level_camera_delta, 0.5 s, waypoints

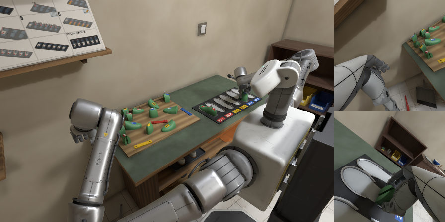R 542 720 1259, 1 100 0, 80 -1 60, 36, tips 14 24 134, 26 77 135, 7 76 135, -11 47 60. L -300 511 542, 0 100 0, 70 0 -71, 104, tips 9 10 133, 25 -112 135, 7 -113 135, -11 -113 131. Base. Camera 761, -1 56 83, 100 3 0

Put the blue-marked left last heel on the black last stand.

R499499500500500500503t500499500i500502500m500501500r500499500 L500500500500500500500 B500500500
